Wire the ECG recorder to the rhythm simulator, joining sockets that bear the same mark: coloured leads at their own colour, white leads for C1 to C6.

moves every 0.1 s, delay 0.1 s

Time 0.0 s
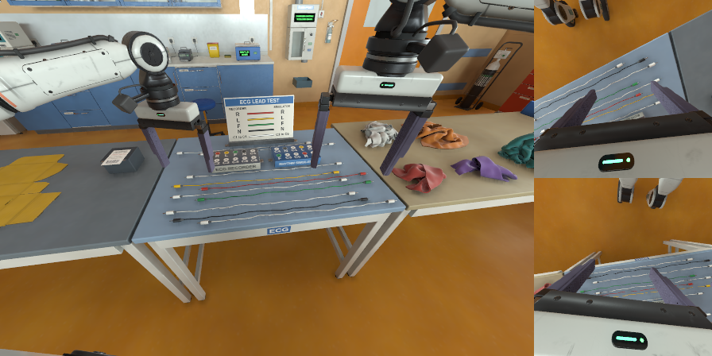C540 R544554322500600500401500516128e599499273 L446576350500600500401500515128e396518294 E510542

hold
B505500494
B516500479
B530499462
R503502503 L503502503 B539498450
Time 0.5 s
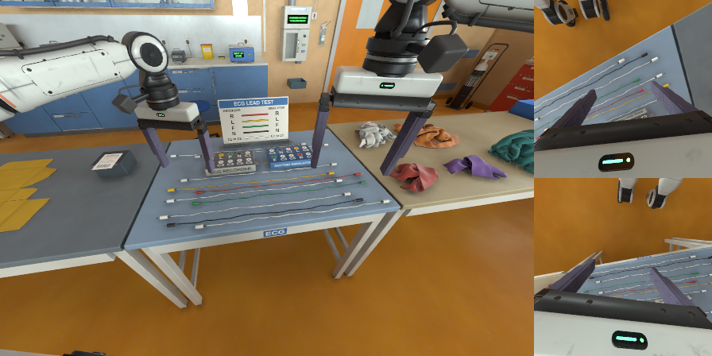C540 R544554323500600501401500516128e599499273 L446576350500600500401500516128e396518295 E510542

B541498447
B536499453
B524499468
R498499498 B510499489
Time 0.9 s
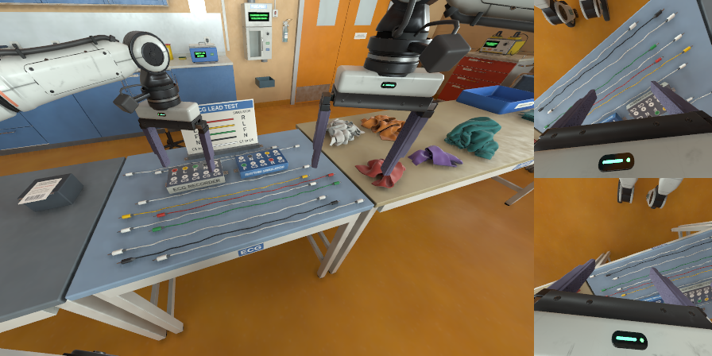C541 R544554322500600500401500516128e599499272 L446576350500600499401500516128e396518294 E510542

L498498498 B506500508
B514501524
R498500502 L498501501 B526501538
R499502505 L499503503 B537501551
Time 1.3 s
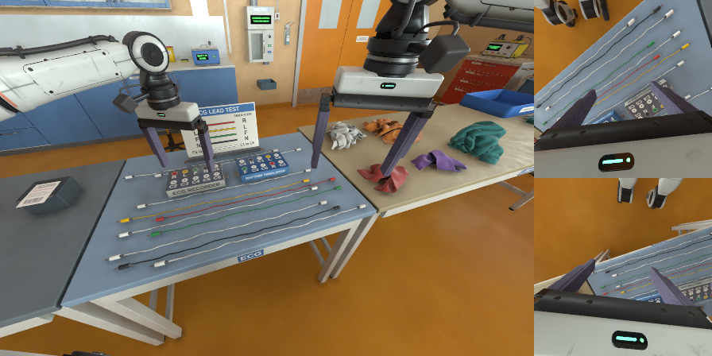C540 R544554322500600501401500516128e599499273 L446575350500600500401500516128e396518295 E510542

B544502560
B549503566
L499500500 B551503570
R499501501 L499501500 B551503571
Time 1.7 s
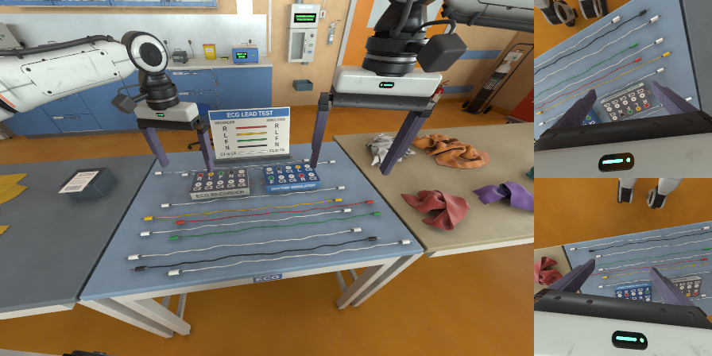C540 R543554323500600500401500516128e598499273 L445576350500600500401500515128e396518294 E510542

B548503567
B543503560
R500499499 B536502550
B528501538
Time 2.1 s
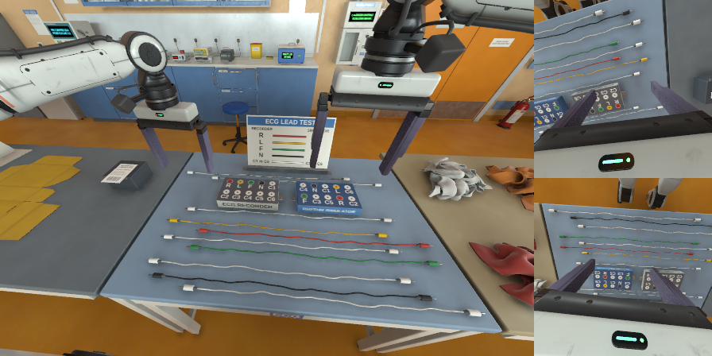C541 R543554323500600500401500516128e598499273 L445576349500600500401500516128e396518293 E510542

L501499499 B517501524
R501499498 B507500510
R501499498 L501499499
hold
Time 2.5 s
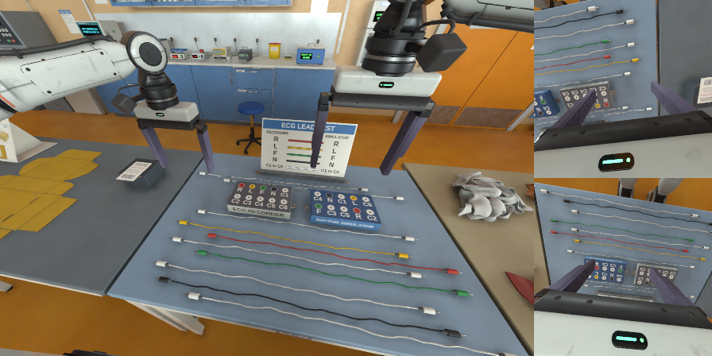C540 R544554322500600500401500516128e599499273 L445576350500600500401500516128e396518294 E510542

R501500500
hold
L500500500
hold
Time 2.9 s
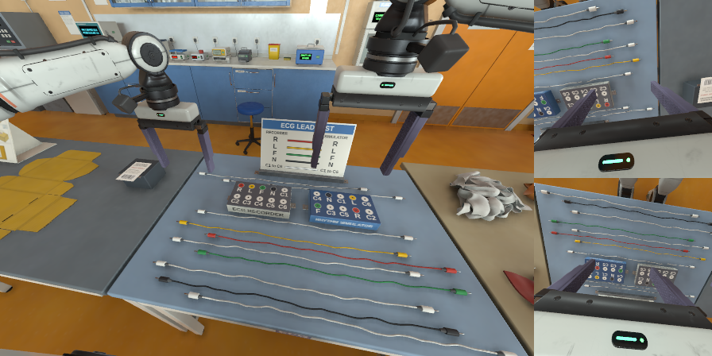C540 R544554322500600500401500516128e599499273 L446576350500600500401500516128e396518294 E510542

hold
hold
E498501
E483505
E461511
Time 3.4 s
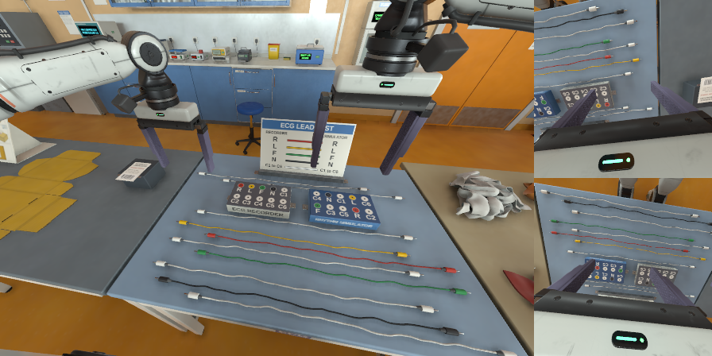C541 R542554323500600500401500514128e598499274 L443576349500600500401500514128e395518292 E509542

E445516
E449515
hold
hold
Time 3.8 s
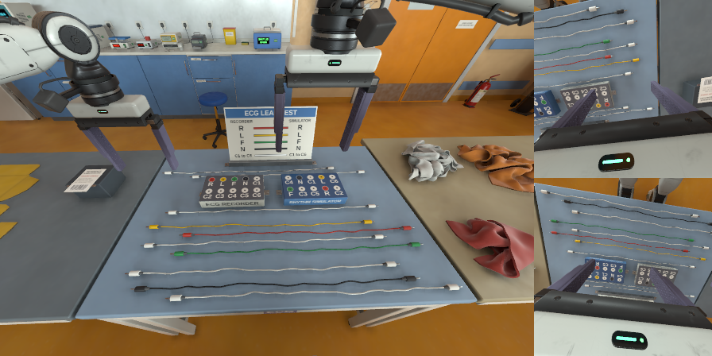C544 R522553330500600500400500494128e587498294 L420574335500600500400500493128e384517270 E497545

hold
hold
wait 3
L500501500
L500504500499504502500
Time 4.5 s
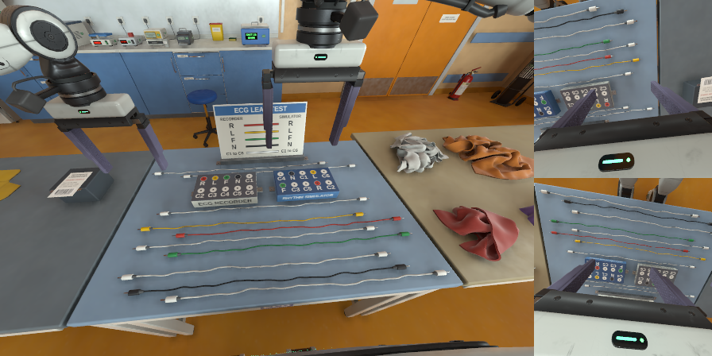C544 R520553331500600500400500492128e585498295 L419574334500600500400500492128e384517268 E496546

L501510500498510504500
L501516500496517507500e509499510
L501522500494524510500e514497514
L500526500492530512500e517498517
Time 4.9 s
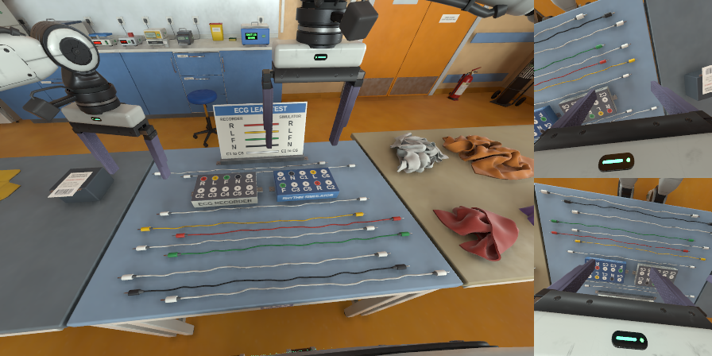C544 R520553331500600500400500492128e586498295 L419581334489599495402490517128e388516273 E496546

L499528500490534513500e520499519
L496528499488537514500e523499520
L495527499486539515500e524500519
L494524500484538514500e525502519
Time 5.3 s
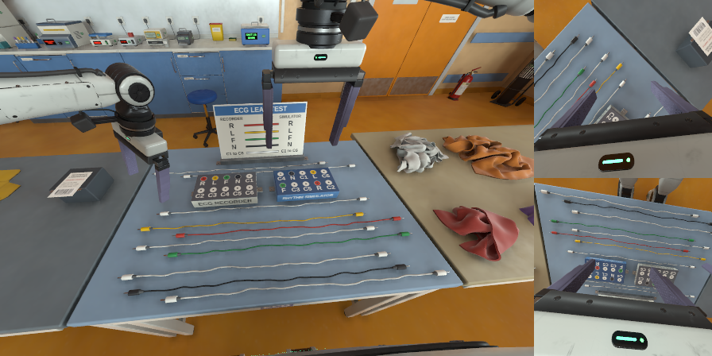C544 R520553331500600500400500492128e585498295 L417593333464593490430480569128e397516281 E496546

L493520501483536514500e525502517
L493516502484533513500e523501514
L494512502485528511500e520500511
L495508502488522509500e516501509
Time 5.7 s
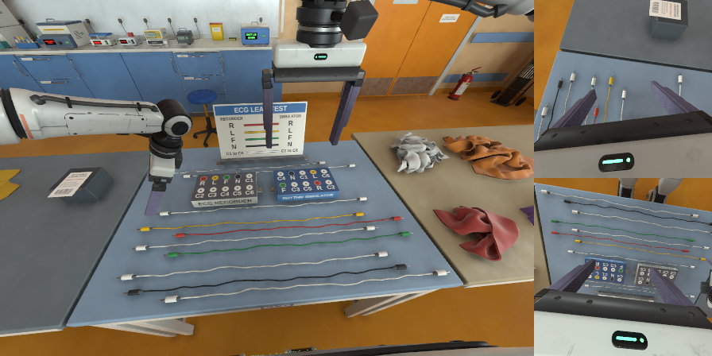C544 R520552331500600500400500492128e585498295 L414601334442581492476493597128e408517288 E496546

L496505502491515506500e511501506
L498503501495508503500
hold
hold
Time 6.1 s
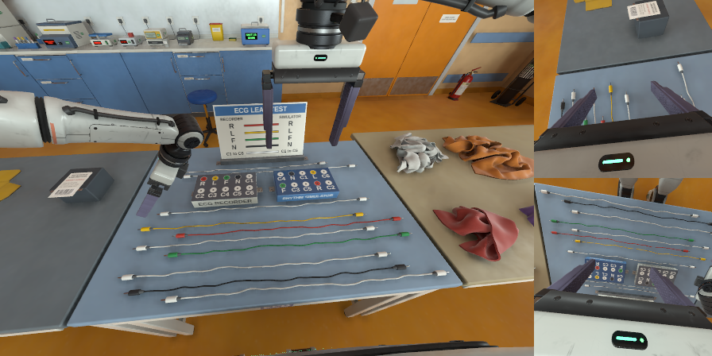C544 R520553331500600500400500492128e586498295 L413603335436577494491500600128e411518289 E496546

hold
R499500500
R497501498499500502500
R492502496498501505500
R486504494497502507500
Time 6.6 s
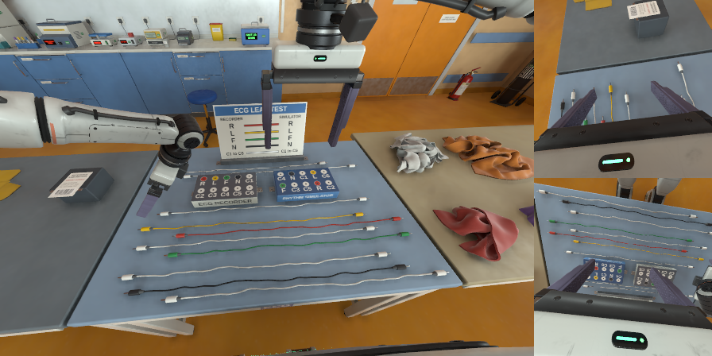C544 R519553330496600499400496493128e586499296 L413603335436577494490500600128e410518289 E496546

R480504491495502510500e503504501
R475503488493503513500e505505500
R471501485491505516500e507508501
R466499483490506518500e508511502
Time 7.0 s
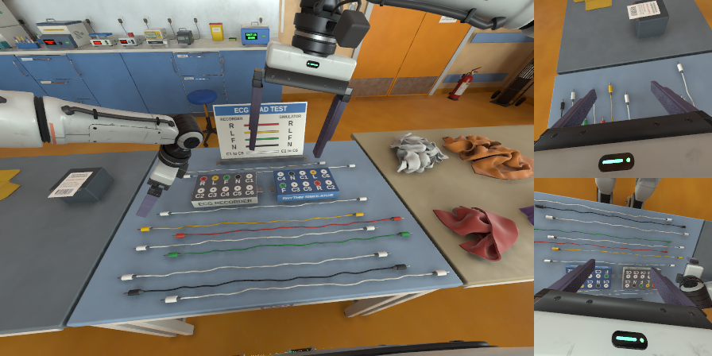C544 R508554325477597489403477499128e588501296 L413602335436577494490500600128e410517289 E496546

R462494482488508520500e509512502
R459488482485510522500e509513502
R458480483482512525500e512515501
R459473486480514526500e513517501
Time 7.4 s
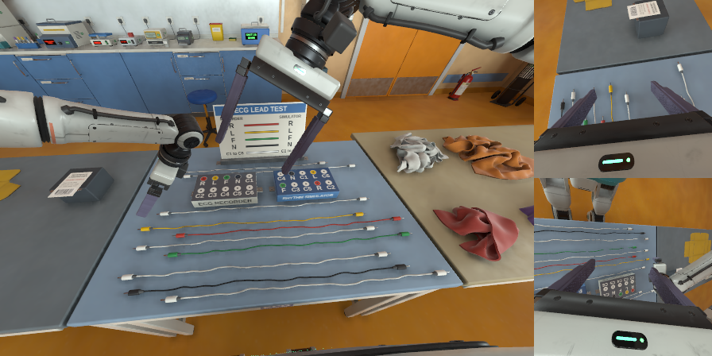C544 R490549317445580475416449521128e592507297 L413602335436577494490500600128e410517289 E496546

R461465491478517526500e514518500
R465458498474519527500e515519499
R471452508471521527500e514520499
R479450520468523526500e515521498
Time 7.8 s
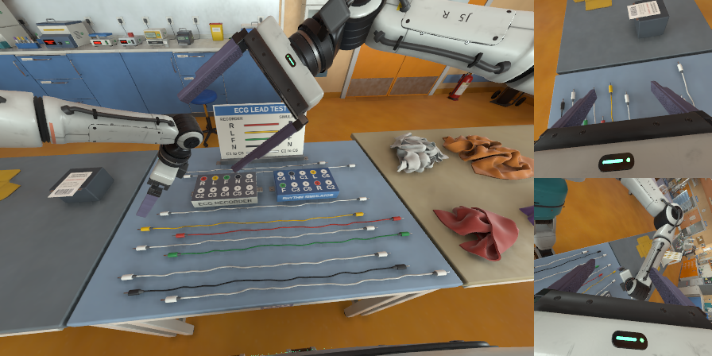C544 R475532316413541473451439563128e598514297 L413602335436577494490500600128e410517289 E496546

R488451532465525525500e516521496
R499456544463526524500e516522495
R510466555460527523500e516522494
R521479564457528522500e516522493
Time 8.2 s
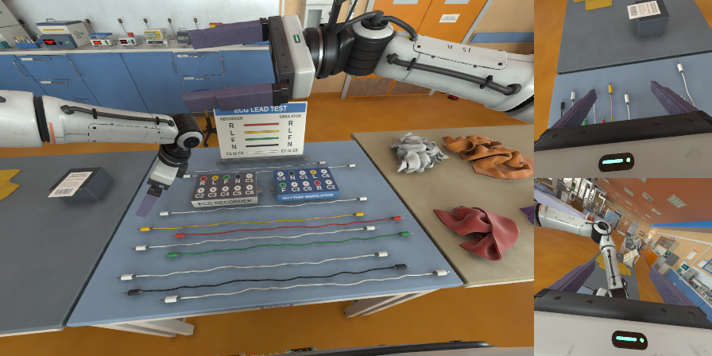C544 R473513334400499500500478598128e604522295 L413602335436577494490500600128e410517289 E496546

R531496569455528519500e516523492
R538516570454528516500e515520491
R543535565454528514500
R546555557453528511500e512517492
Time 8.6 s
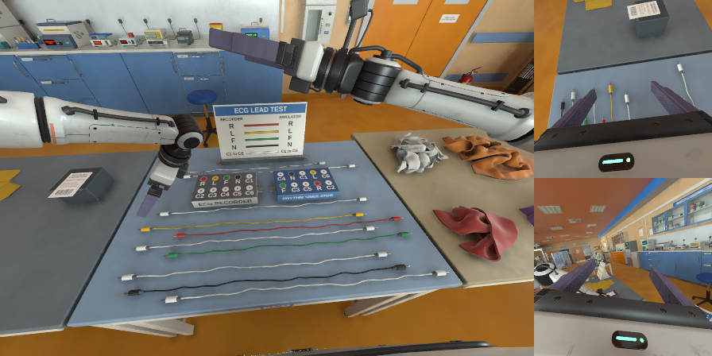C544 R489519364412492547537549579128e611531291 L413603335436577494490500600128e410518289 E496546

R547570545454527508500e510513492
R546583531456526503500e507509494
R546589518458526499500e504504496 Le500501500
R545592503459525496500e502499499
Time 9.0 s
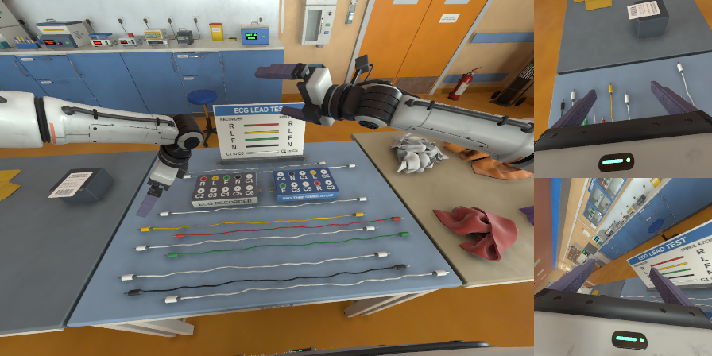C544 R510554378437529572552585511128e614535288 L413603335436577494490500600128e410518289 E496546

R546588492463525493500e498496502
R549581483467525489500e496494505
R552572476470525486500e493490506 Le500499500
R556561472473524484500e491489507
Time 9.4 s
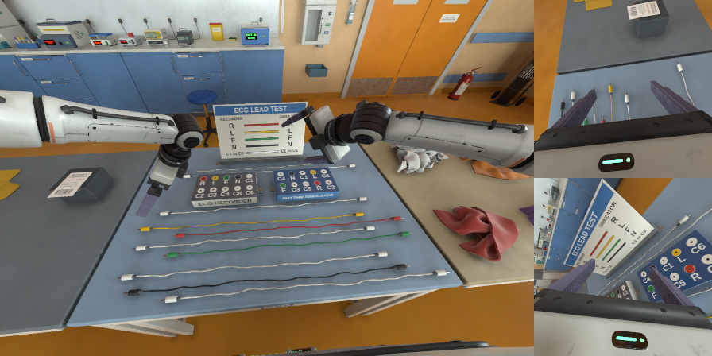C544 R531590372472572563555567449128e613533289 L413602335436577494490500600128e410517289 E496546

R558548469477523482500e491488507
R559536468481522481500e490485507
R559525468484522480500e490487507
R557514469487520480500e489487507
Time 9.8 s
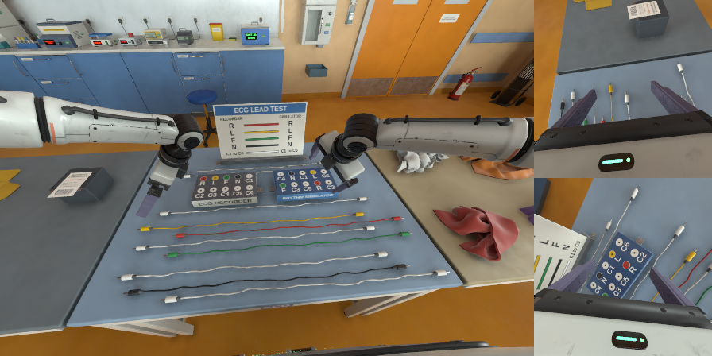C544 R557607358513590541544532416128e610527291 L413602335436577494490500600128e410517289 E496546

R553505470489519481500e490487506
R548499472491517482500e491489505
R543494475492515483500e492489504
R537491478494513485500e492491504
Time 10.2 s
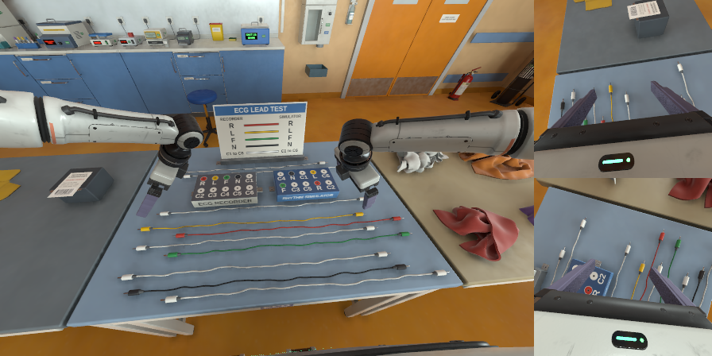C544 R579608345545587520525510404128e608522293 L413602335436577494490500600128e410517289 E496546

R530489481496511487500e494493503
R525490485497509489500e494494503
R519491488497507491500e494495503
R513493492498505493500e496497502
